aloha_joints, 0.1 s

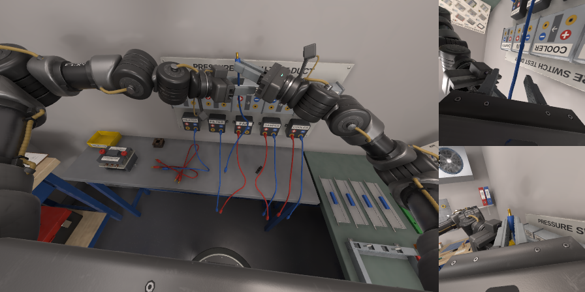R joints 65 35 -52 121 -14 -12 79, 544 -6 1381, 39 89 23, 92 -40 1, 12. L joints 103 35 -95 120 -15 -21 -73, 556 -27 1324, 49 -85 -21, 87 50 0, 54. Torso joints 838. Base. Head 6 49. Camera 128 8 1531, 66 7 -75, 10 -100 0
[1.801, 0.607, -1.653, 2.091, -0.256, -0.370, -1.277, 0.49, 1.133, 0.611, -0.915, 2.104, -0.243, -0.208, 1.387, 0.11, 0.838, 0.000, 0.000, 0.000, 0.099, 0.850]

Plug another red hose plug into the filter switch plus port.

[1.802, 0.607, -1.653, 2.091, -0.256, -0.370, -1.276, 0.55, 1.133, 0.610, -0.915, 2.105, -0.243, -0.208, 1.387, 0.00, 0.838, 0.000, 0.000, 0.000, 0.099, 0.850]
